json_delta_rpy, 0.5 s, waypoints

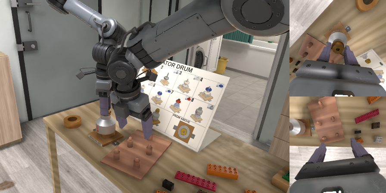R 264 -228 174, 29 5 -96, 18 -98 0, 80. L 329 0 126, 0 0 -100, 74 67 0, 43. Base. Camera -156 -654 537, 67 63 -40, 70 -71 6

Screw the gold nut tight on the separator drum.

{"right": {"position": {"x": -0.2, "y": 0.0, "z": -0.3}}, "left": {"position": {"x": 0.0, "y": 0.1, "z": 0.0}, "rotation": {"roll": -0.1, "pitch": 0.1, "yaw": 31.9}, "grip": 0.28}, "base": {"forward": 0.1, "left": -0.1, "turn_left": 0.0}}
